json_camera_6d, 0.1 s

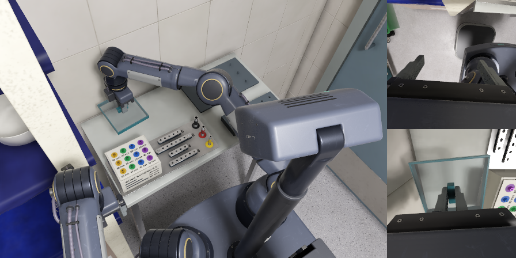R -248 -76 1177, -4 54 84, 60 68 -41, 13. L -227 229 819, -4 54 84, 85 -42 31, 110. Base. Camera 1944, 4 -54 -84
{"right": {"position": [-0.248, -0.076, 1.177], "rotation": [0.796, -0.491, 0.354, 0.604, 0.683, -0.410], "gripper": 0.013}, "left": {"position": [-0.227, 0.229, 0.819], "rotation": [-0.518, -0.728, 0.449, 0.855, -0.417, 0.309], "gripper": 0.110}, "base": [0.000, 0.000, 0.000]}

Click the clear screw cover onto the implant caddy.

{"right": {"position": [-0.242, -0.066, 1.154], "rotation": [0.678, -0.603, 0.420, 0.734, 0.585, -0.344], "gripper": 0.000}, "left": {"position": [-0.227, 0.229, 0.819], "rotation": [-0.518, -0.729, 0.448, 0.855, -0.417, 0.310], "gripper": 0.110}, "base": [0.000, 0.000, 0.000]}
